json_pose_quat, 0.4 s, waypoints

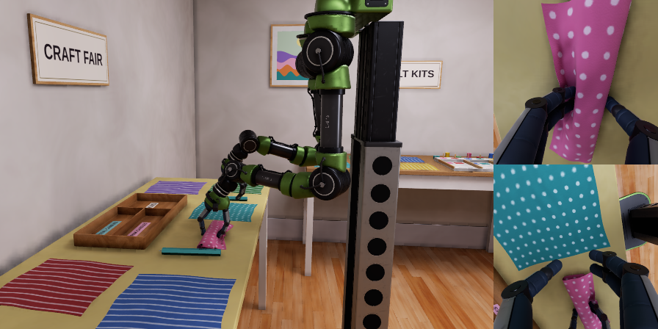R 401 -160 901, 0 1 -100, -97 26 0, 40, tips 0 -29 146, 12 28 147, -12 28 147. L 430 56 820, 0 0 -100, 100 -3 0, 40, tips 0 51 145, 12 -6 148, -12 -6 148. Base. Camera 232 1443 1326, 7 -98 -18, -100 -7 1
{"right": {"position": [0.401, -0.160, 0.901], "rotation": [0.003, -0.609, 0.793, 0.003], "gripper": 0.040, "thumb": [0.000, -0.029, 0.146], "index": [0.012, 0.028, 0.147], "middle": [-0.012, 0.028, 0.147]}, "left": {"position": [0.430, 0.056, 0.820], "rotation": [0.002, 0.719, 0.695, 0.000], "gripper": 0.040, "thumb": [0.000, 0.051, 0.145], "index": [0.012, -0.006, 0.148], "middle": [-0.012, -0.006, 0.148]}, "base": [0.000, 0.000, 0.000]}

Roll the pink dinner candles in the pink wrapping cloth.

{"left": {"position": [0.430, 0.056, 0.823], "gripper": 0.024, "thumb": [0.000, 0.035, 0.145], "index": [0.012, 0.005, 0.143], "middle": [-0.012, 0.005, 0.143]}}
